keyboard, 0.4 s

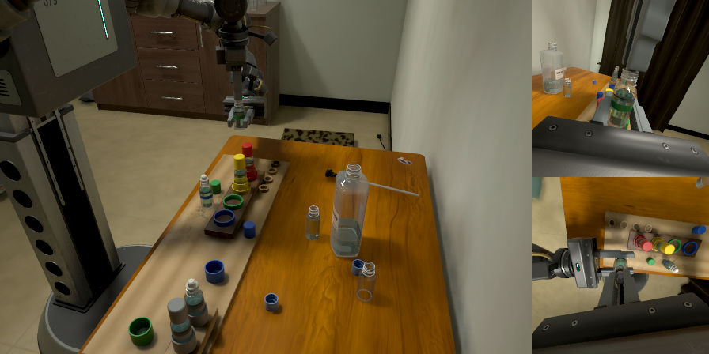R -75 361 928, 0 100 0, 9 0 -100, 11. L -78 431 910, -14 0 -99, -99 -1 14, 29. Base. Camera 590, -1 55 84, 100 2 0

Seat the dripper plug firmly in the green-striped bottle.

R> r6 x4 L> x10
